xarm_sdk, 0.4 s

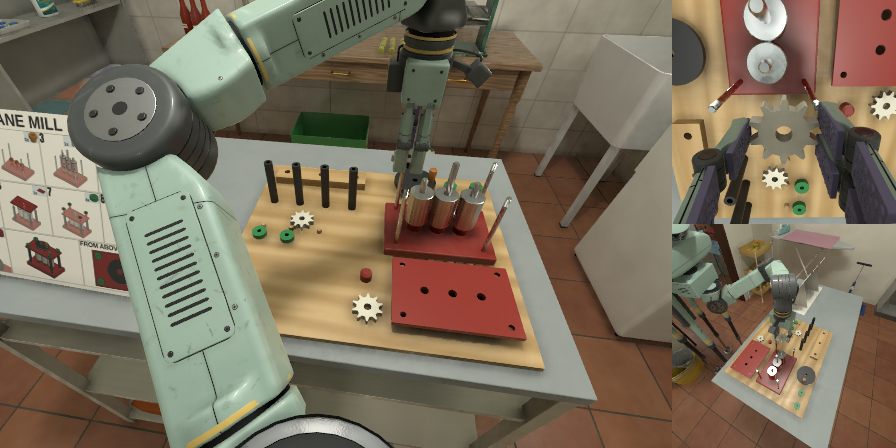R 658 -204 214, -1 0 -100, -95 31 1, 49. Base. Head -10 45. Camera 236 -14 494, 70 -12 -70, -17 -99 0
arm.set_servo_cartesian([658.5, -204.5, 214.2, 179.5, 0.1, -107.8])
arm.set_gripper_position(350)
base.move(0.0, 0.0, 0.0)
head.move(-9.6, 44.7)

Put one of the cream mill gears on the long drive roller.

arm.set_servo_cartesian([650.3, -283.7, 225.5, 180.0, 0.2, -107.3])
arm.set_gripper_position(281)
base.move(-0.1, 0.2, 0.0)
